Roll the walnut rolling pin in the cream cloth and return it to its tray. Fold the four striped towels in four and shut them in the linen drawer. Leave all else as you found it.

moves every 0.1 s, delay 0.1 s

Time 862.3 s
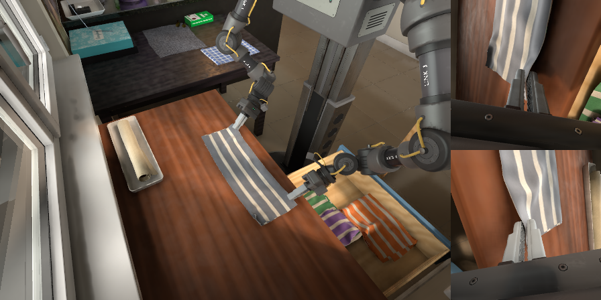C549 R511694449443560444446421471006e505627519 L556694361424561477554579529006e623604341

hold
hold
hold
hold
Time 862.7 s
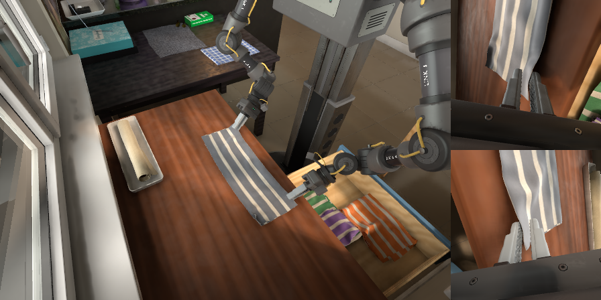C549 R511694449443560444446421471013e505627519 L556694362424561477554579529013e623604341

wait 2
R500499500 L501499500
R502498502e504502506 L503498500
R505497504e509505513 L506497501
R509495507e515508522 L510495503
R510492508e518508525 L513492505
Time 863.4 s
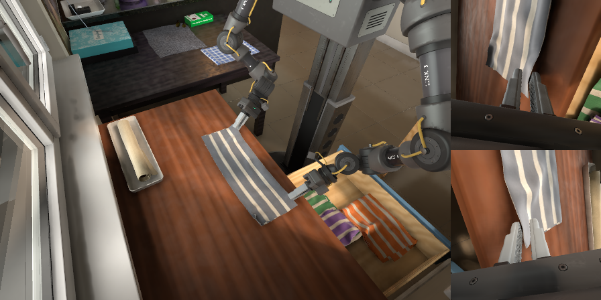C549 R511693450443560444446421470013e506627521 L557693362424561477554579529013e624604341

R510491509e519507525 L513490504
R509491509e518505523 L512490504
R506491508e514504520 L508491502
R502490507500500500503e509502517 L505491502501498500505
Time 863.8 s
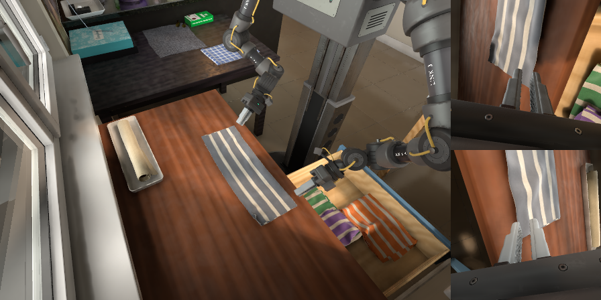C549 R516690453443560444446421470013e513630531 L563690364424561477555579529013e628602340

R497490507501500499500e502499515 L501490502503495500500
R493490508501501498507e497496515 L497489504505492499505
R488490509502501497500e494494519 L494489505507489498500
R485490512503501496503e492493523 L491488507509487497506
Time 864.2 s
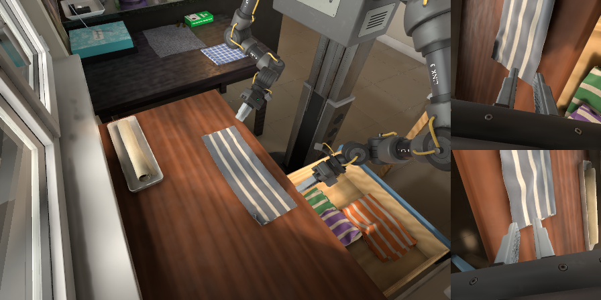C549 R514686456444562445444423470020e514630538 L563686364427563474553576537023e629601340

R481489514503501495500e489491527 L489487509510486497500
R479488515503500495503e489489528 L486487510510486498505
R477487516503500495500e488486531 L485487511510484497500
R477487517503501495504e483483527 L484488511510484497505
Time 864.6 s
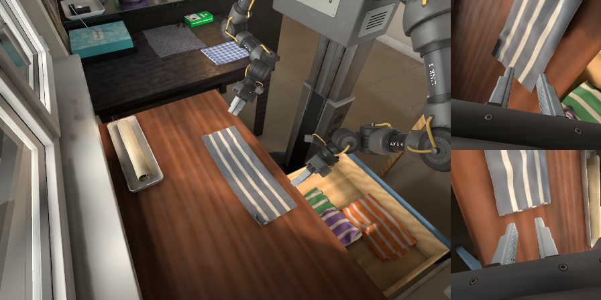C549 R507681462448568449439428466026e511627548 L558681368434569470546568557034e627601340

R476488517503501495500e476480522 L483488512511483497500
R475489516503501495503 L483490513511483497506
R477491514504501494500 L483492513511483497500
R479491513504501495503 L483493512511484497505
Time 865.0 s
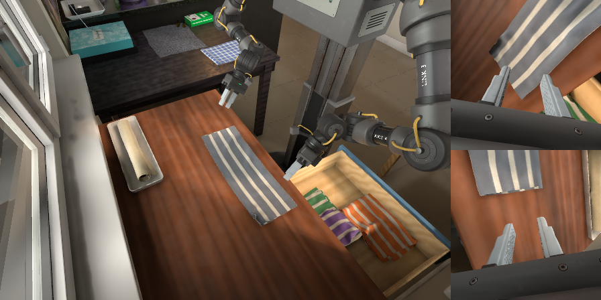C549 R497676468452574453433434464033e502619557 L552676373445577467533556576045e621605342

R483492512503500495500 L483494512511484497500
R486493510502500496504 L483497512510485497504
R490495507502500496500 L483500514510486497500e497510510
R494497504502500497500 L482502514509486497505e516520522
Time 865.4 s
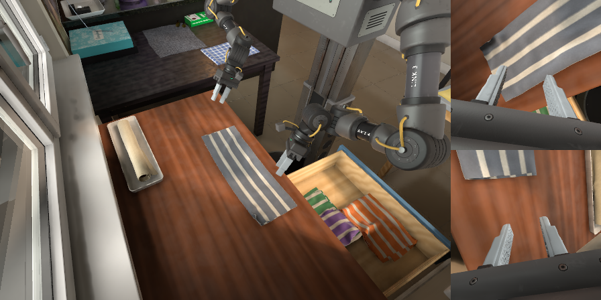C549 R490674473457579456429440462040e492609563 L545674378456584468517543589054e614610346

L483503513509486497500e526530539
L484504514509486497504e521536551
R502500501 L483506515510486498500e507534554
L480508516510486498504e494530551
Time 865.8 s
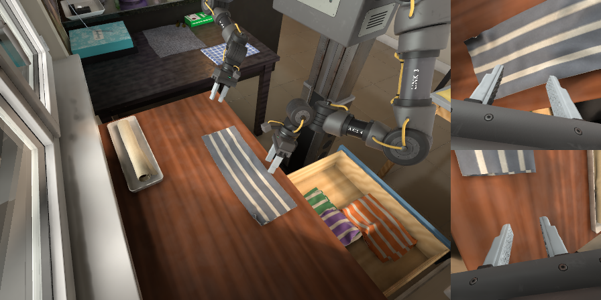C549 R489673473458580457428442461040e489605564 L538676384466590472501530595063e620620359

L478509516510485498500e485524546
L478509515509485497505
L479509515509486497500
L480508514509487498504
